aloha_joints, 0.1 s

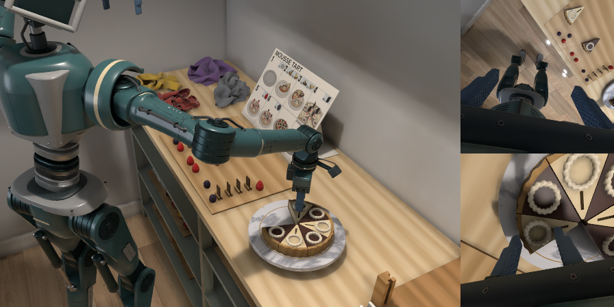R joints 89 109 -108 83 -87 71 -128, 212 -675 93, -1 0 -100, -98 -20 1, 50. L joints 150 5 -110 75 -30 98 -117, 352 -19 520, 0 0 -100, 0 -100 0, 110. Torso joints 486. Base. Camera -751 -914 928, 74 36 -57, 43 -90 0
[2.626, 0.093, -1.911, 1.304, -0.519, 1.715, -2.044, 1.00, 1.545, 1.899, -1.880, 1.444, -1.525, 1.247, -2.230, 0.45, 0.486, 0.000, 0.000, 0.000]

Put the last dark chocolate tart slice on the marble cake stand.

[2.626, 0.094, -1.912, 1.305, -0.520, 1.714, -2.045, 1.00, 1.533, 1.918, -1.807, 1.554, -1.558, 1.307, -2.075, 0.45, 0.486, 0.000, 0.000, 0.000]
